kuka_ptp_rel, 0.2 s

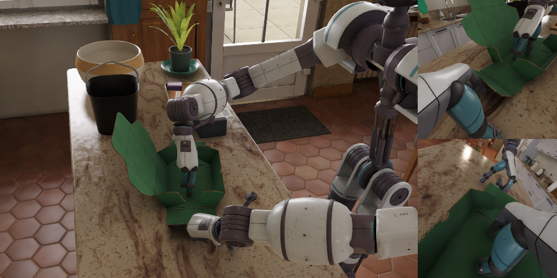R joints 54 34 -51 96 74 -71 -30, 647 -41 23, 0 0 -100, 25 97 0, 39, tips 24 17 153, 22 98 154, 9 55 93. L joints 79 57 -91 91 113 -44 -13, 650 216 24, -31 -30 -90, -77 64 5, 64, tips 21 -1 153, 21 -116 155, 9 -54 93. Torso joints 569. Base. Camera 947 1042 938, -27 -79 -55, -95 30 3

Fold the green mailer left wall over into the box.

R: GRIP(23.4)
R: SET_index({index_x -0.3, index_y 0.2, index_z 1.1})
L: PTP_REL {A1 -1.29, A2 -0.76, A3 1.43, A4 -0.21, A5 0.87, A6 0.43, A7 -4.67}
L: GRIP(36.9)
L: SET_thumb({thumb_x 0.2, thumb_y -15.7, thumb_z 0.2})
L: SET_index({index_x 0.0, index_y 16.2, index_z 0.2})
L: SET_middle({middle_x 0.0, middle_y 1.0, middle_z -2.0})
